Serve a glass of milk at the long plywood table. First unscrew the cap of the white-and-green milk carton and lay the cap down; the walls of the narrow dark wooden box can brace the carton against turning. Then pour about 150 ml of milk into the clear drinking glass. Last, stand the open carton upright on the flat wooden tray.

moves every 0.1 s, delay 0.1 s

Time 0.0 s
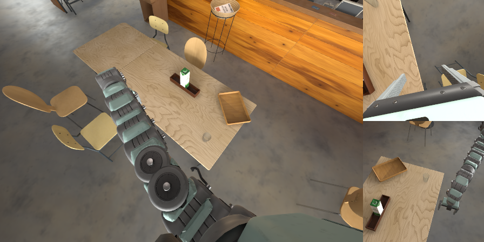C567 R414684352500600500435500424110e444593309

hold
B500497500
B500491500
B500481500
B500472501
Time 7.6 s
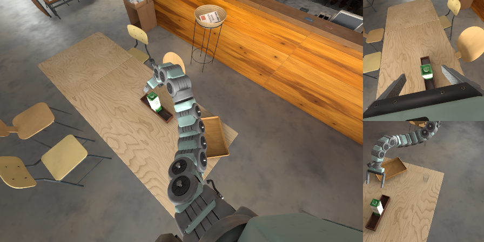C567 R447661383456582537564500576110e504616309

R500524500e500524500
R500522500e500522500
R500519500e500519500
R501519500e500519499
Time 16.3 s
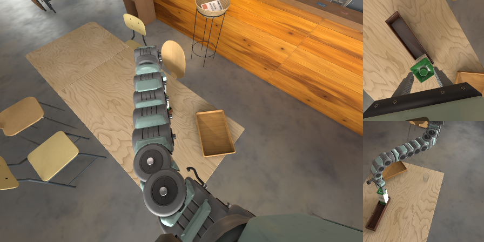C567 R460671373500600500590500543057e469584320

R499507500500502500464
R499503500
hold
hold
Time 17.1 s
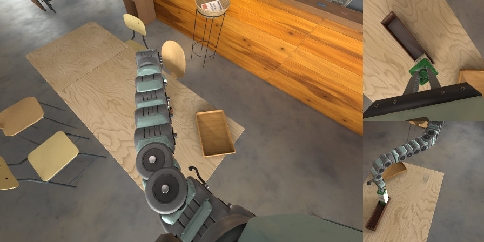C567 R460675373500600500592500538026e469586321

R501509499500481501500
R501509498500470501500
R500509497500461500500
R500509497500452500500
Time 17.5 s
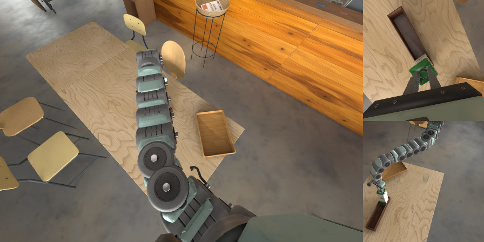C567 R460675374500600500581500559026e470587321

R500509497500446500500
R500509497500445500500e504519496
R500508498500446500500e503514499
R500506498500445500500e500505499
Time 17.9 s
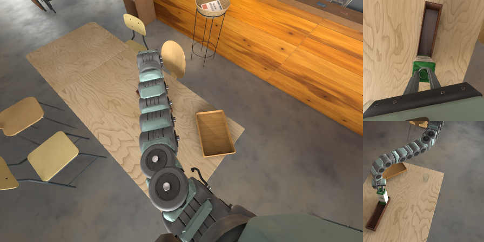C567 R460674374500600500521500598026e471591320

R500504498500444500500e500501499
R500502498500444500500e500501499
R500500499500444500500e500500499
R499500499500445500500e499500500
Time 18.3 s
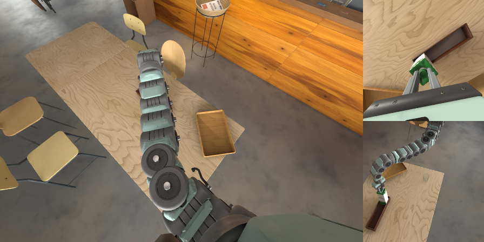C567 R460674373500600500445500583026e471591320

R499500500500446500500e499499501
R500500500500447500500e500500500
R500500500500447500500e499497500
R499500500500447501500e501501500
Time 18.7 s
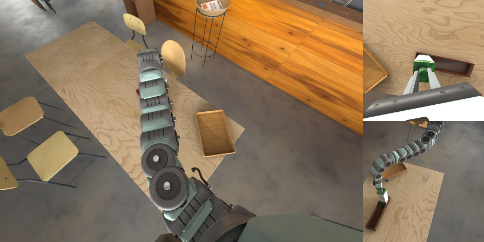C567 R460673373500600500402500519026e471591320

R499501500500446500500e501503498
R499501500500445500500e501504499
R499501500500444501500e502500499
R499501500500444501500e501500499
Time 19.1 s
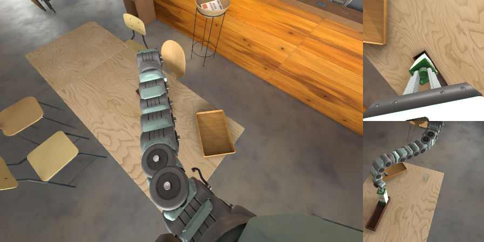C567 R460673373501600500417500444026e471591320

R499501499500445501500e500501500
R498501499500446500500e498500499
R499501499500446501500e500500500
R498501499499447501500e502501501
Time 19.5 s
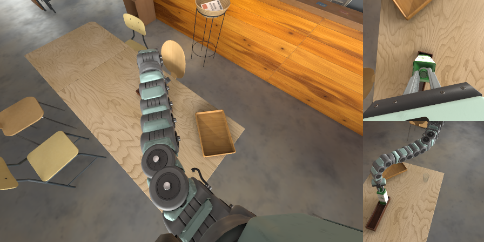C567 R460673373501600500483500401026e471591320

R499502499500447500500e498497500
R499502499500447500500e498498499
R499502498499446500500e500500500
R501502498499448500500e503506500
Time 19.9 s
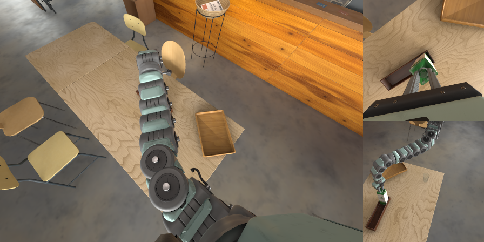C567 R460674373501600501557500418026e471591319

R499502499499453501500e502500502
R500500499500466500500e499496500
R499496499500484500500
R500491500500496500500
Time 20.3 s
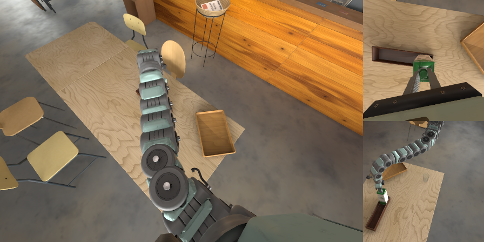C567 R460674373500600500595500470026e471591320

R501487501
R500489500
R500495499
hold
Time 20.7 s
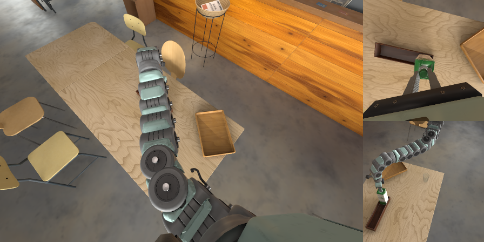C567 R460670373500600501596500474026e471590320

hold
hold
R504500499502505501500e498494493
R509499498504512502500e497488486
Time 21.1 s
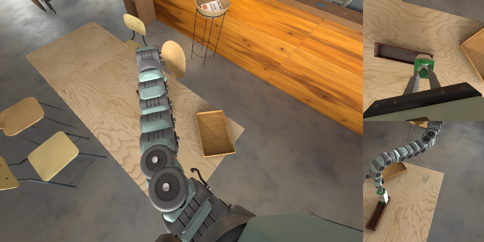C567 R460670373500600500596500473026e471590320

R514500496506520504500e504498478
R519500494507526505500e513514472
R520499496507525504500e520522473
R513499498505518503500e524525481
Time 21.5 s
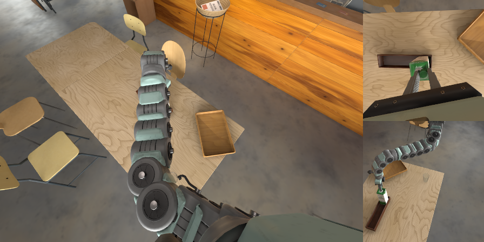C567 R466670372495600508586508449026e474589311

R507498502504513503500e531528492
R504502499502510503500e538530497
R504506496501509503500e537526498
R503507494501509504500e532519497
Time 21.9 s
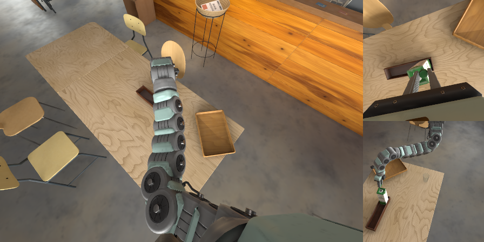C567 R470669372494599516572515432026e486600306

R503505496501510504500e528514497
R505503497502510504500e526511497
R506503497502509504500e525509496
R505503497502510504500e522508496
